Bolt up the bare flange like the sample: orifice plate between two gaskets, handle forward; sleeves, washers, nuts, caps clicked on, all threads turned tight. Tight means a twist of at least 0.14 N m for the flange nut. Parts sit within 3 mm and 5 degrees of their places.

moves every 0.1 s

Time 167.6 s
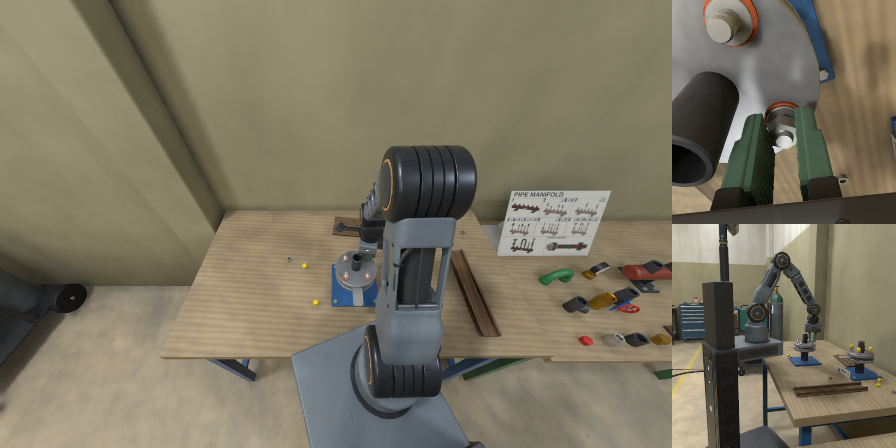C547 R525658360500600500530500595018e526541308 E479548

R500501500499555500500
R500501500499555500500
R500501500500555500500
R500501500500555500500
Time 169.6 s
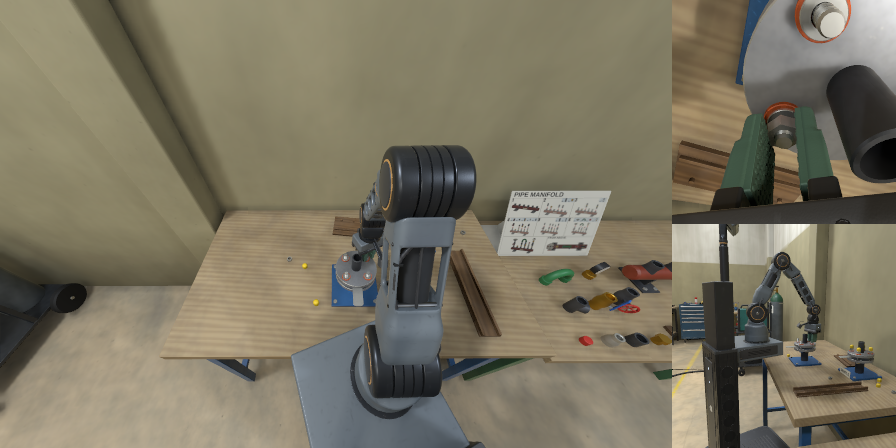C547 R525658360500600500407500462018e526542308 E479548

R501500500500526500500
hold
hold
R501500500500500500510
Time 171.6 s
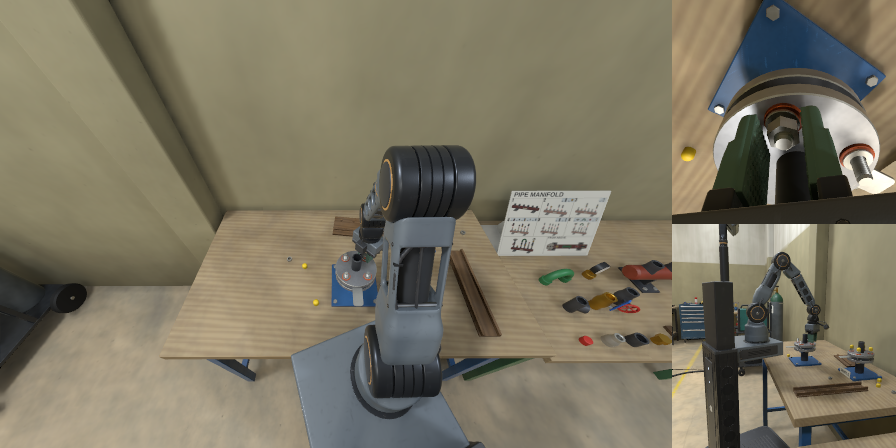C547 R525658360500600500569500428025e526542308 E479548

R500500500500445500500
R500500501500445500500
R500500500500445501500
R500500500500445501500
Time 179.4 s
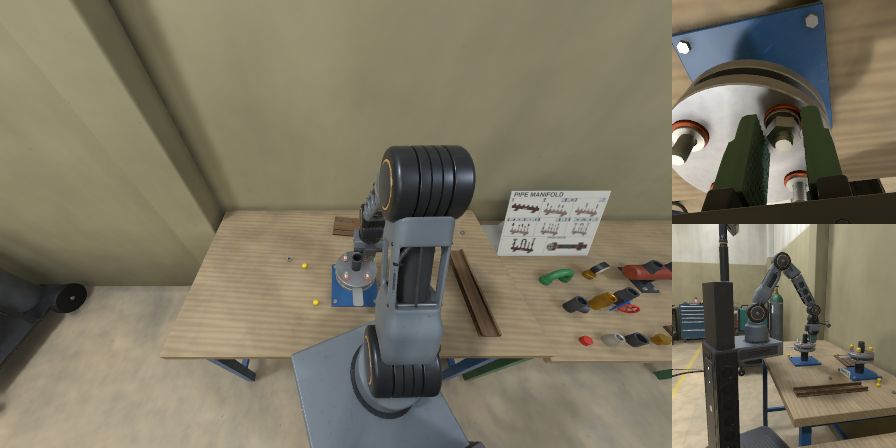C547 R525659360500600500600500509025e526542308 E479548

R500500500500445500500
R500500500500445500500
R500500500500445500500
R500500500500445500500
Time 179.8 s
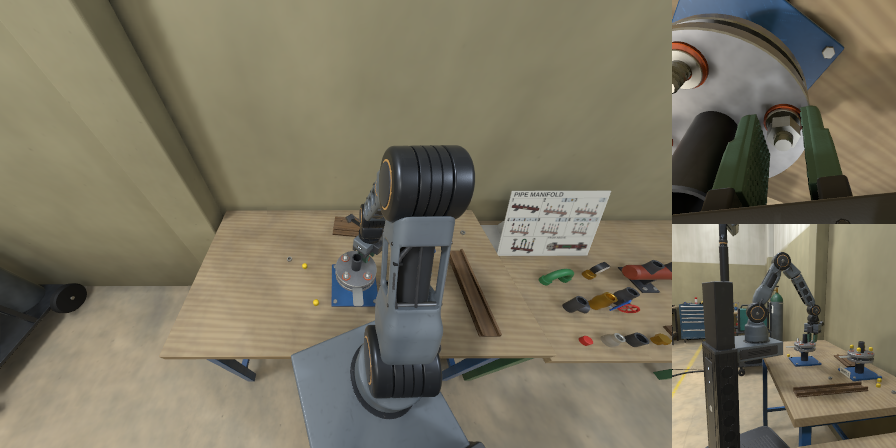C547 R525659360500600500570500572025e526542308 E479548

R500500500500445500500
R500500500500445501500
R500500500500445501500
R500500500501445500500
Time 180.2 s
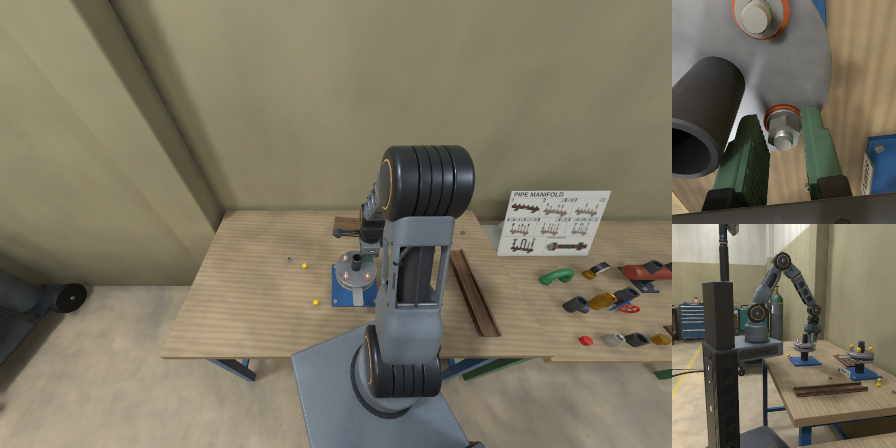C547 R525659360500600500487500599025e526542308 E479548

R500500500501445500500
R500500500500446500500
R501500500500463500500
R500500500500484500500
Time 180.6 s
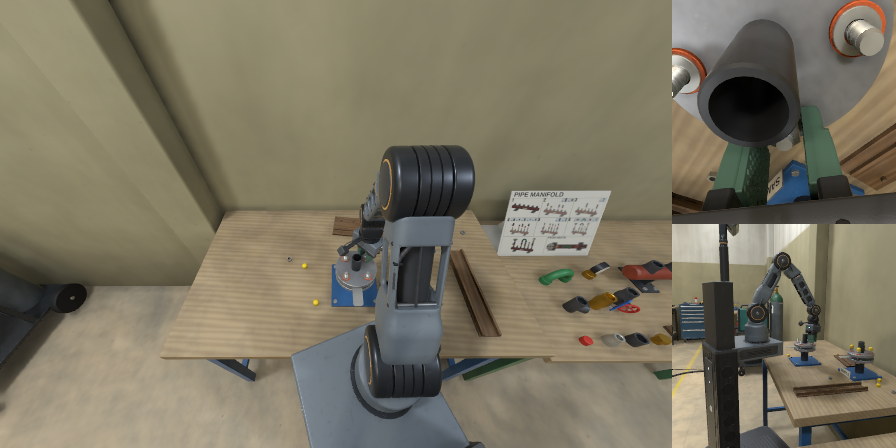C547 R525659360500600500431500572025e526542308 E479548

hold
hold
R500500500500501500475
hold
hold
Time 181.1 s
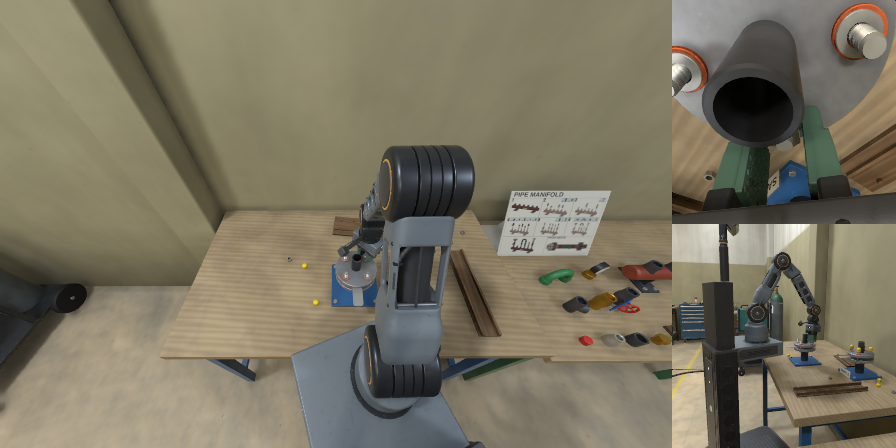C547 R525659360500600500430500572025e526542308 E479548

hold
hold
hold
R500500500500501500500
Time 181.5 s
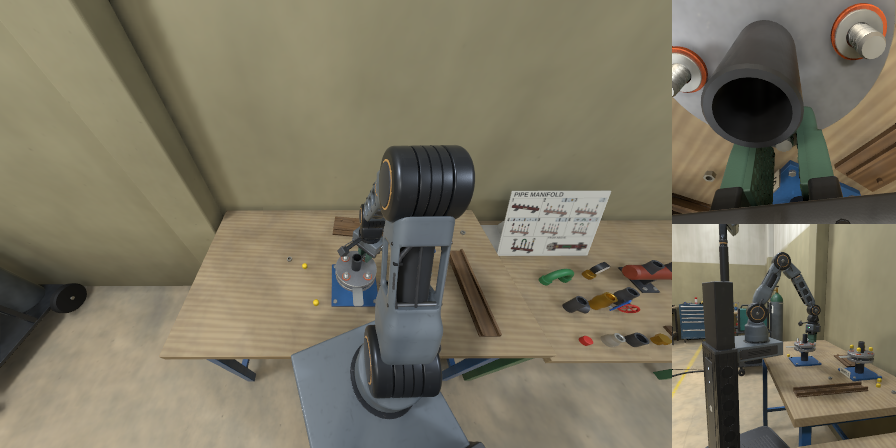C547 R525659360500600500431500572018e526542308 E479548

R500500500500518500500
R500500500500539500500
R500500500500552500500
R500500500500555500500
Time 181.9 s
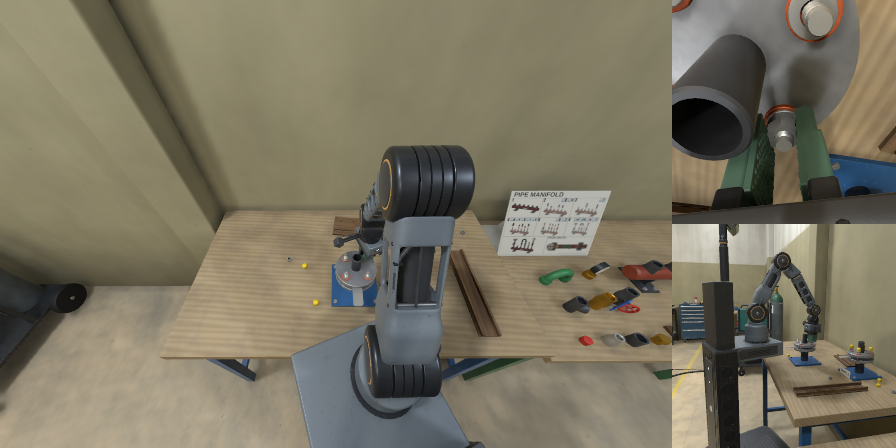C547 R525659360500600500471500596018e526542308 E479548

R500500500500555500500
R500500500499555500500
R500500500499555500500
R500500500499555500500
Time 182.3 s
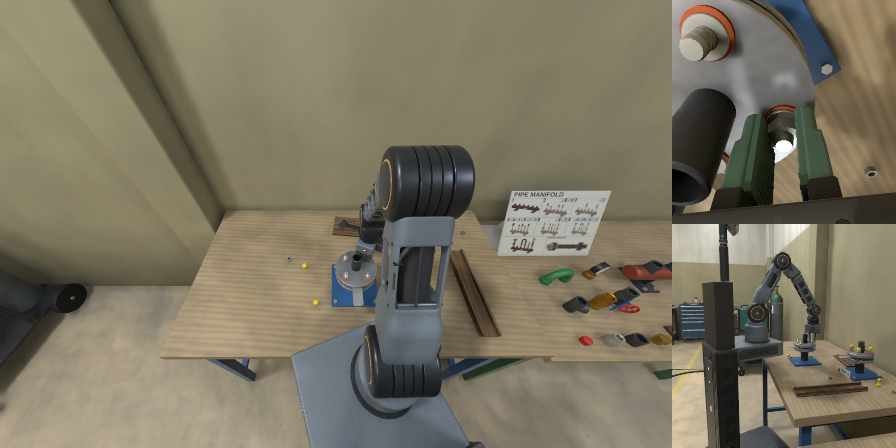C547 R525659360500600500540500592018e526542308 E479548

R500500500500555500500
R500500500500555500500
R501500500499555500500
R501500500499555500500
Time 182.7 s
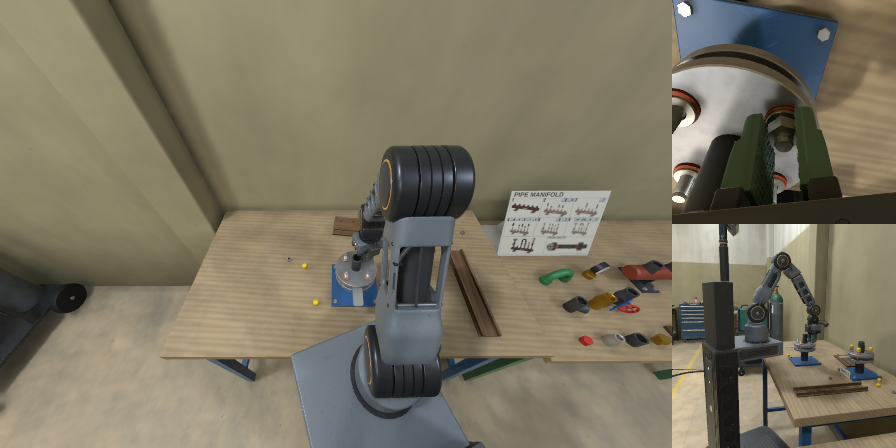C547 R525659360500600500594500535018e526542308 E479548

R501500500499555500500
R500500500500556499500
R500500500500556499500
R500500500500555500500
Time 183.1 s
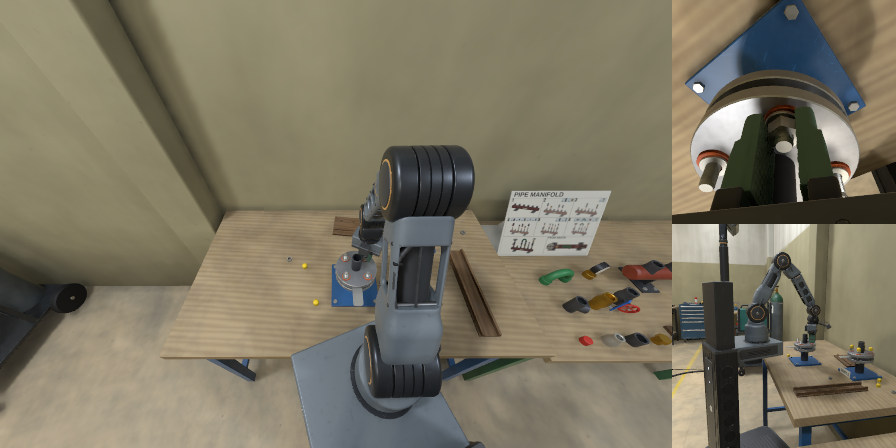C547 R525659360500600500585500447018e526542308 E479548

R501500500499555500500
R501500500499555500500
R501500500500555500500
R501500500500555499500
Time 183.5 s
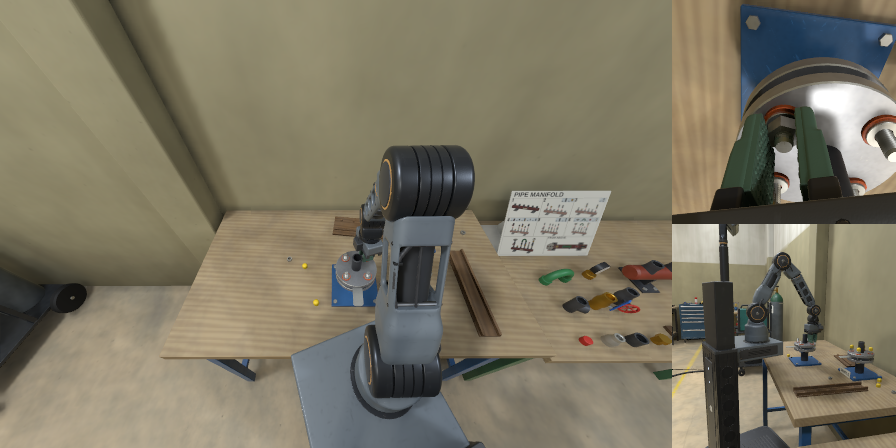C547 R525659360500600500531500405018e526542308 E479548

R501500500500555499500
R501500500500555500500
R501500500500555500500
R501500500500555500500
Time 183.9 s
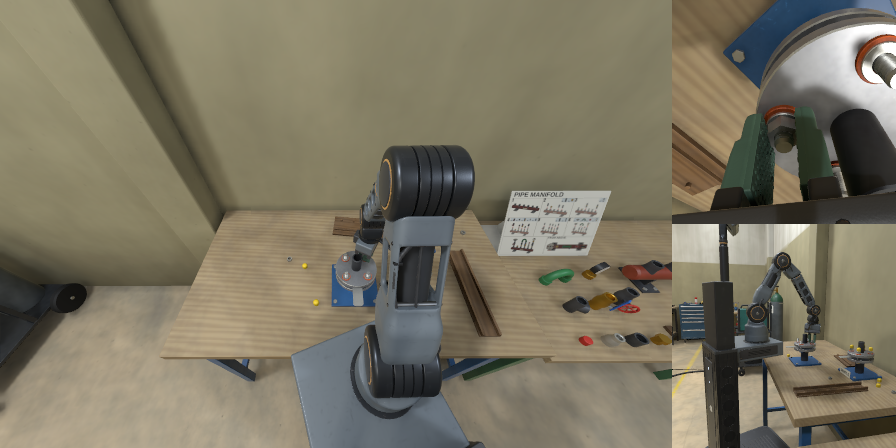C547 R525659360500600500444500417018e526542308 E479548

R501500500499555500500
R501500500499554500500
R501500500499538500500
R501500500500516499500
